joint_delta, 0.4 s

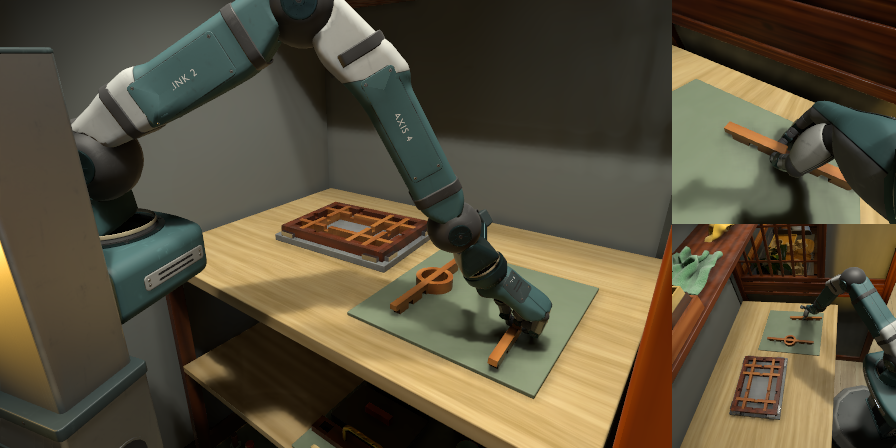R joints 68 52 100 -8 50, 330 -561 26, 49 3 -87, -28 -94 -19, 2, tips 16 35 123, 16 59 124, 7 44 71. Torso joints 654. Base. Camera -347 -526 452, 86 37 -36, 38 -92 -3

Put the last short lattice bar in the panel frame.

R500469513518500498t501512496i502487496m500500495 B500500500
